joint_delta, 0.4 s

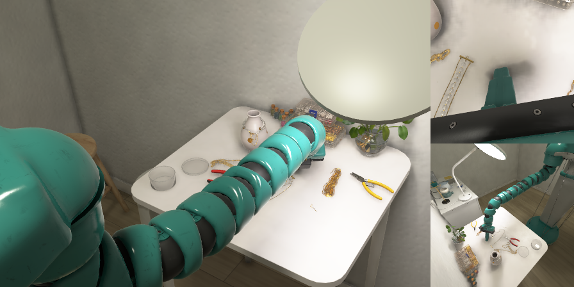R joints 21 28 -10 1 21 -20 -42, 911 -144 16, 48 34 -81, 59 -81 0, 0. Torso joints 515. Camera -101 -640 819, 66 52 -54, 59 -81 -6

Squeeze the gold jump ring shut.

R525514482485469493524500
